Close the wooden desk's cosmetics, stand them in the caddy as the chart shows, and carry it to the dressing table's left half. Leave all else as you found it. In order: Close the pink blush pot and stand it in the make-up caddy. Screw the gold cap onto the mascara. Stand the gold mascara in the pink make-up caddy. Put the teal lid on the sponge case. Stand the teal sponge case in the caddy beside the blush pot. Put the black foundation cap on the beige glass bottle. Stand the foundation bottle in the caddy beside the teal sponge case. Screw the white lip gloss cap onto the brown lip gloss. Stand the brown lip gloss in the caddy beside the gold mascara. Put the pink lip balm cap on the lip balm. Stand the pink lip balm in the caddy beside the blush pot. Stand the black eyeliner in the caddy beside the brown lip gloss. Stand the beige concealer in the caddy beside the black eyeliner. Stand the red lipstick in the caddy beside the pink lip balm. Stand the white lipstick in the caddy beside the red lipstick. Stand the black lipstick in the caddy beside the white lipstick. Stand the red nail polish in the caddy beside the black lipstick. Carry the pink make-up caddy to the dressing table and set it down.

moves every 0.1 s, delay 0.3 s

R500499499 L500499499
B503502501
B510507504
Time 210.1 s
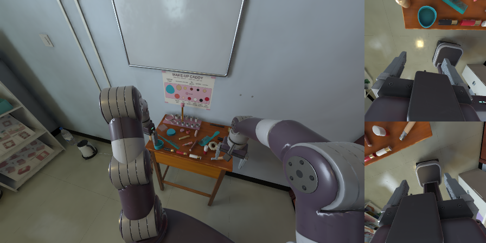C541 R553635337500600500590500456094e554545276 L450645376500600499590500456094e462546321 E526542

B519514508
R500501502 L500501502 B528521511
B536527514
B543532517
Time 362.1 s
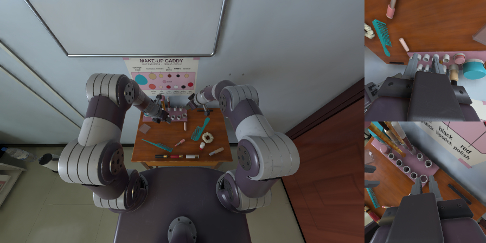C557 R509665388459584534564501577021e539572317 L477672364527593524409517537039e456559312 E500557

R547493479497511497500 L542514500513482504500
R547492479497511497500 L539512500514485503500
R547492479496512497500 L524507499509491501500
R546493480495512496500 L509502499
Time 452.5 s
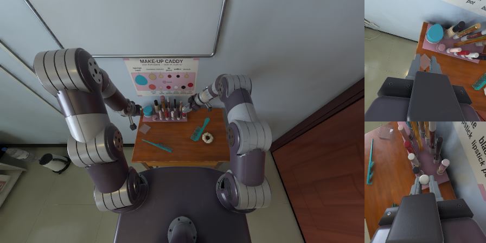C557 R503672388440579510516500599023e542577335 L434657366496589545599500510027e443543310 E500557

R500504499
hold
R501500499
hold
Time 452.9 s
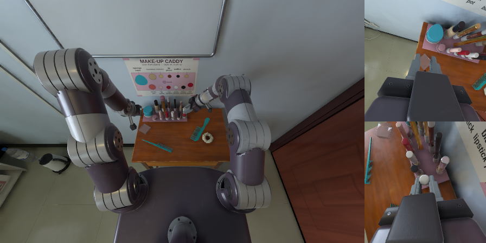C557 R503674388439579509516501599023e542578335 L434657366496589545599500510027e443543310 E500557

hold
R500505499
R500510499500500500510
R500507499500500500508
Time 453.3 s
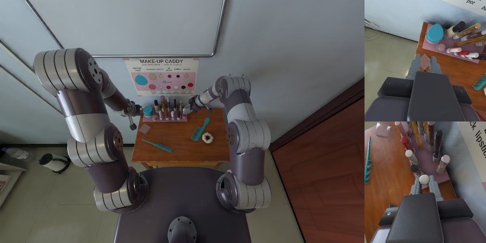C557 R504675388439579510516501599023e542579335 L434657366496589545599500510027e443543310 E500557

hold
hold
hold
hold
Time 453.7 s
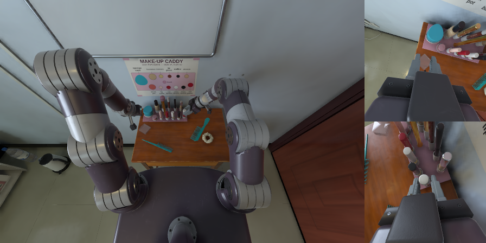C557 R503678388439579509516501599031e542581336 L434657366496589545599500510027e443543310 E500557

R507487498 L505489519505500502505
R516476495500501500500 L511478538509501503511
R526475488499506498500 L518473540508502502500
R532480481498511497500 L522473534506502501507
R527486482498510497500 L522479522502502499500
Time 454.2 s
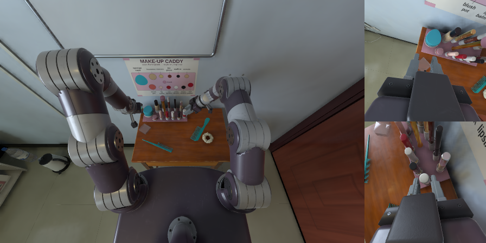C557 R507673387439579510517501599031e544577334 L436653374494586551600501510038e445543310 E500557

R519491486498507497500 L521487511499502498500
R515493489498506497500 L518491507498502498500
R515493490498506498500 L517491506497501499500
R516493489498506498500e506492488 L518491506497501499508e504500501
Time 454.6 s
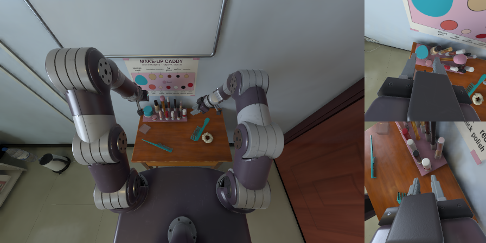C557 R518667381444582516530502595031e549566328 L444645385496584554600500507045e449542310 E500557

R523491484498508497500 L528490506496503498500
R533487478498512495500 L541489507493504497500
R539484475497515494500 L544496502489503499500
R540483473496515495500 L538507494487501502500
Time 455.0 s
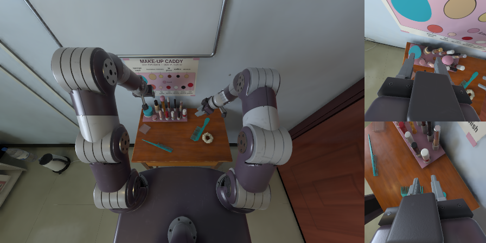C557 R524664377448583519539503592031e551562324 L451642388499587550600499505053e452542309 E500557

R540483473496515495500 L523509493490500503500
R540484473497515494500 L508504496
R539484473497515494500
R539484473496515494500
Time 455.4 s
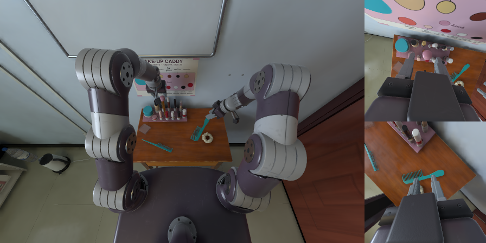C557 R543657365461588527561503579031e557550310 L468642388499594534600501502053e460545314 E500557

R528488480497511495500
R512495491
R502500498499501499500
hold
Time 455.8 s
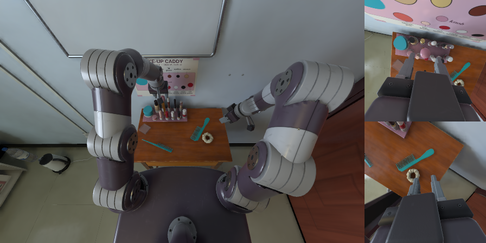C557 R559650355474592530576500565031e560542299 L468642388499594534600501502053e460545314 E500557

hold
hold
hold
L500508501
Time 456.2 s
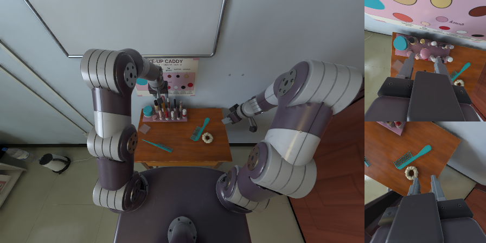C557 R559651355475592530576500565031e560542299 L468643388499594534600501502053e460546314 E500557

L499516504
L499516505
L499513504
L500511503
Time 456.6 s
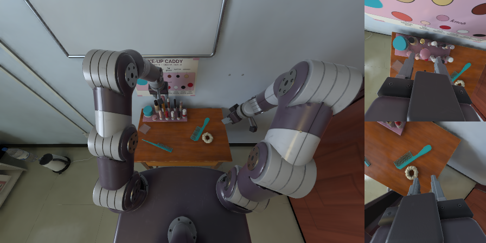C557 R559651355475592530576500565031e560542299 L468646389499594534600501502053e461547316 E500557

L500511502
L500506501
L499501500
hold
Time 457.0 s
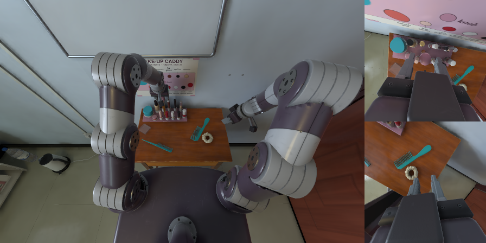C557 R559651355475592530576500565031e560542299 L468652391499594534600501502053e461551320 E500557

L499499499500500499460
L500499499500500500460
L500499499500500500467
hold
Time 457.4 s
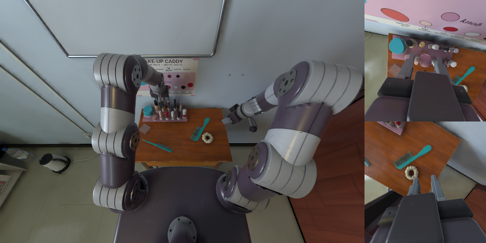C557 R559651355475592530576500565031e560542299 L468652391499594534600500502032e461551320 E500557

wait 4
L500495499
L500489499
L500481500
L500476499
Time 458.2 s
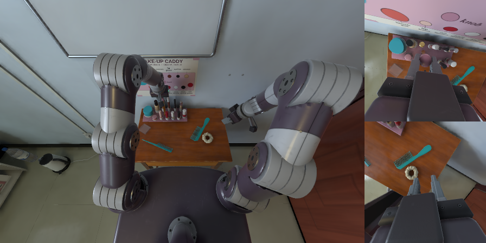C557 R559651355475592530576500565031e560542299 L468652391499594534600500502029e461551320 E500557

L501473495
L503476489
L508484480
L512491472
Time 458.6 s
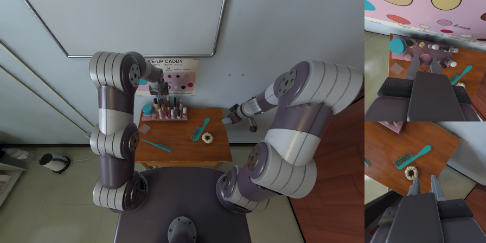C557 R559651354475592530576500565031e560542298 L468646391499594533600500502029e461547316 E500557

L514495466
L514497464
L514498463
L515498463
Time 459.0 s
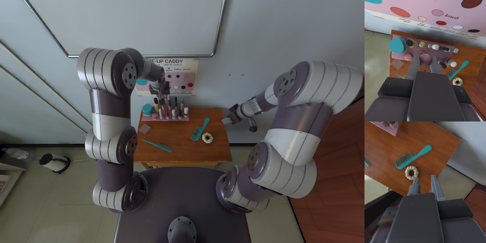C557 R559651354475592530576500565031e560542298 L472640382499594534600500502029e462541307 E500557

L515498463
L515498462
L515498462
L514498465
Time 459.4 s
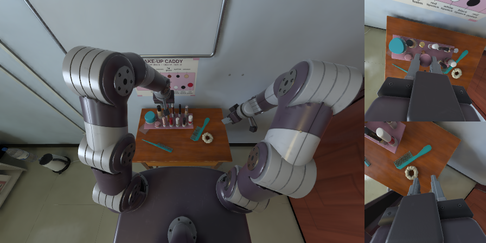C557 R559651355475592530576500565031e560542299 L478640368499594534600500502029e464538300 E500557

L508498478
hold
hold
hold
